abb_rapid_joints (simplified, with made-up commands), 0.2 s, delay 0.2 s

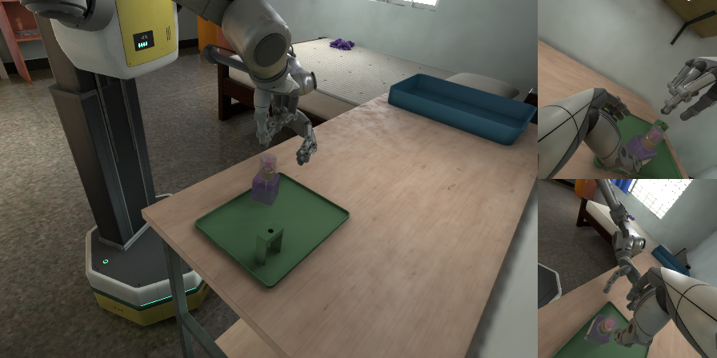R joints 103 76 -105 124 122 -33 -35, 533 -185 177, 0 1 -100, 13 99 1, 37, tips 13 14 134, 16 88 136, 7 47 80, -11 44 71. L joints 43 37 -54 106 -141 25 -86, 544 -110 100, -11 -92 -37, -99 12 -1, 77, tips 11 -4 133, 25 -97 135, 6 -98 135, -11 -98 132. Torso joints 684. Camera 702 -732 478, -23 77 -59, 94 34 8
T_ROB_R: MoveAbsJ [102.6,75.8,-105.4,124.4,122.5,-33.3,-34.5], v10, fine, tool0;
T_ROB_R: g_MoveTo 37.3;
T_ROB_R: Set_thumb [12.6,13.9,134.0];
T_ROB_R: Set_index [16.1,87.7,135.6];
T_ROB_R: Set_middle [6.8,46.9,80.2];
T_ROB_R: Set_ring [-10.7,43.6,70.9];
T_ROB_L: MoveAbsJ [42.6,36.8,-54.2,105.7,-141.0,24.8,-86.2], v10, fine, tool0;
T_ROB_L: g_MoveTo 77.1;
T_ROB_L: Set_thumb [11.1,-4.3,133.4];
T_ROB_L: Set_index [24.9,-97.4,135.4];
T_ROB_L: Set_middle [6.2,-97.8,135.5];
T_ROB_L: Set_ring [-11.2,-97.8,131.7];
Set_torso [683.9];

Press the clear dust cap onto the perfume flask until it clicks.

Stop;
